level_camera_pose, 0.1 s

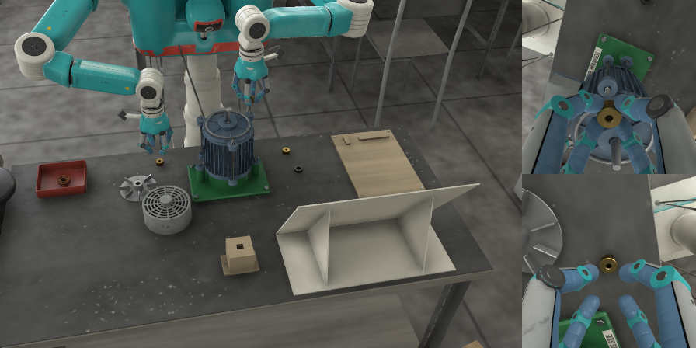R -260 1052 1217, 0 100 0, 76 0 65, 30, tips 0 -22 123, 22 0 123, 0 22 123, -22 0 123. L 3 861 1204, 0 100 0, 98 0 -19, 18, tips 0 16 123, 16 0 123, 0 -15 123, -15 0 123. Base. Camera 1118, 2 69 73, 100 -4 0
R435763554500600500576500565030t500500500i500500500m500500500r500500500 L501715551500600500598500481018t500500500i500500500m500500500r500500500 B500500500

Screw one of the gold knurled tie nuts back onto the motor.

R435764554500600500576500565031 L501715551500600500598500480002t500495498i492500496m500509496r509500496
